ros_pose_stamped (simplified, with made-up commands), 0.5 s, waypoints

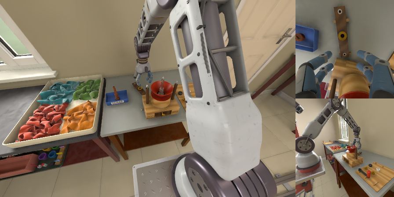R 879 82 135, -1 0 -100, 30 -95 0, 62, tips 18 -39 147, 18 39 147, -18 39 147, -18 -39 147. Camera 304 174 583, 67 -14 -73, -21 -98 0
pose: {position: {x: 0.8793, y: 0.0816, z: 0.1348}, orientation: {x: -0.988, y: -0.152, z: 0.005, w: 0.000}}
gripper: {position: 0.0619}
thumb: {thumb_x: 0.0185, thumb_y: -0.0391, thumb_z: 0.1467}
index: {index_x: 0.0184, index_y: 0.0388, index_z: 0.1469}
middle: {middle_x: -0.0184, middle_y: 0.0395, middle_z: 0.1466}
ring: {ring_x: -0.0184, ring_y: -0.0391, ring_z: 0.1468}

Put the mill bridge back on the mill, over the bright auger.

pose: {position: {x: 0.9306, y: 0.1060, z: 0.0569}, orientation: {x: -0.983, y: -0.186, z: 0.002, w: -0.002}}
gripper: {position: 0.0624}
thumb: {thumb_x: 0.0184, thumb_y: -0.0392, thumb_z: 0.1467}
index: {index_x: 0.0184, index_y: 0.0390, index_z: 0.1469}
middle: {middle_x: -0.0184, middle_y: 0.0398, middle_z: 0.1467}
ring: {ring_x: -0.0184, ring_y: -0.0393, ring_z: 0.1468}
